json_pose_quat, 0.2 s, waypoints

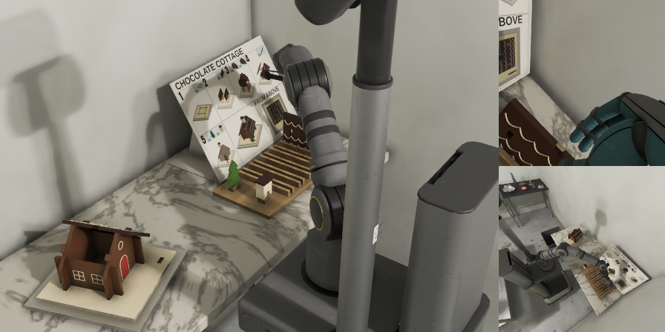R 444 -449 159, 1 0 -100, 2 -100 0, 19, tips 13 23 105, 18 55 105, 4 55 105. Base. Camera -401 836 946, 54 -66 -53, -79 -62 -3
{"arm": {"position": [0.444, -0.449, 0.159], "rotation": [0.002, -1.000, -0.011, -0.003], "gripper": 0.019, "thumb": [0.013, 0.023, 0.105], "index": [0.018, 0.055, 0.105], "middle": [0.004, 0.055, 0.105]}, "base": [0.000, 0.000, 0.000]}

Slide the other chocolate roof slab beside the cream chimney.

{"arm": {"position": [0.447, -0.465, 0.147], "rotation": [-0.002, -1.000, -0.002, -0.003], "index": [0.017, 0.055, 0.105]}}
